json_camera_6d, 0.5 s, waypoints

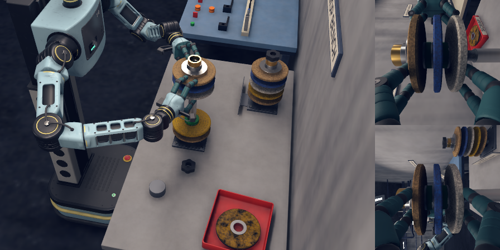R 6 -119 1449, 52 -58 63, -5 71 70, 69, tips 19 -41 130, 19 44 131, -19 43 131, -19 -42 131. L 16 -215 1539, 39 71 -58, -5 65 76, 69, tips 18 42 131, 19 -43 131, -19 -43 131, -19 42 131. Base. Camera 1291, 2 -69 -73
{"right": {"position": [0.006, -0.119, 1.449], "rotation": [0.856, 0.391, -0.339, -0.050, 0.714, 0.699], "gripper": 0.069, "thumb": [0.019, -0.041, 0.130], "index": [0.019, 0.044, 0.131], "middle": [-0.019, 0.043, 0.131], "ring": [-0.019, -0.042, 0.131]}, "left": {"position": [0.016, -0.215, 1.539], "rotation": [-0.920, 0.268, -0.286, -0.048, 0.647, 0.761], "gripper": 0.069, "thumb": [0.018, 0.042, 0.131], "index": [0.019, -0.043, 0.131], "middle": [-0.019, -0.043, 0.131], "ring": [-0.019, 0.042, 0.131]}, "base": [0.000, 0.000, 0.000]}

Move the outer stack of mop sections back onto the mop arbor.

{"right": {"position": [0.004, -0.048, 1.525], "rotation": [0.854, 0.391, -0.343, -0.048, 0.717, 0.696], "gripper": 0.054, "thumb": [0.019, -0.009, 0.123], "index": [0.019, -0.006, 0.115], "middle": [-0.019, -0.007, 0.115], "ring": [-0.019, 0.006, 0.116]}, "left": {"position": [0.013, -0.145, 1.615], "rotation": [-0.921, 0.268, -0.284, -0.045, 0.648, 0.760], "gripper": 0.054, "thumb": [0.018, 0.010, 0.124], "index": [0.019, 0.006, 0.115], "middle": [-0.019, 0.006, 0.115], "ring": [-0.019, -0.005, 0.115]}, "base": [0.000, 0.000, 0.000]}
